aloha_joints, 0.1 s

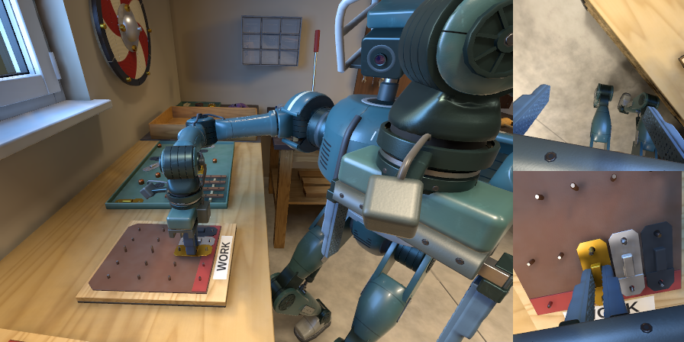R joints 83 31 -79 95 -95 98 99, 478 -118 42, -1 0 -100, -59 -81 0, 11. L joints 142 47 -119 99 -55 97 -135, 415 243 250, 0 0 -100, 0 -100 0, 110. Torso joints 243. Base. Camera 613 307 455, -52 -72 -46, -82 58 2
[2.487, 0.816, -2.079, 1.730, -0.959, 1.690, -2.348, 1.00, 1.456, 0.545, -1.379, 1.650, -1.653, 1.710, 1.724, 0.10, 0.243, 0.000, 0.000, 0.000]

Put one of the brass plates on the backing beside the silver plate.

[2.487, 0.816, -2.079, 1.731, -0.959, 1.690, -2.348, 1.00, 1.446, 0.547, -1.384, 1.652, -1.663, 1.700, 1.724, 0.00, 0.243, 0.000, 0.000, 0.000]
